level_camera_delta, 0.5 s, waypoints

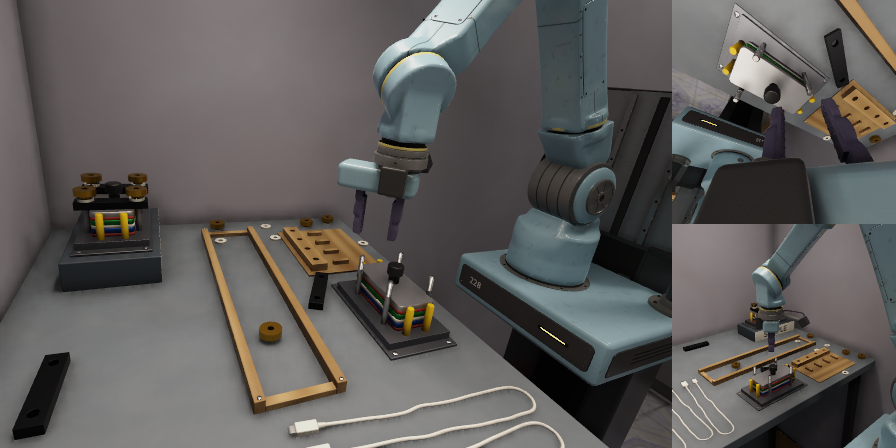R 94 185 503, 0 100 0, -95 0 32, 38. Camera 318, 4 34 94, 99 -11 0

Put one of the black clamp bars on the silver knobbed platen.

R434564516500471500497
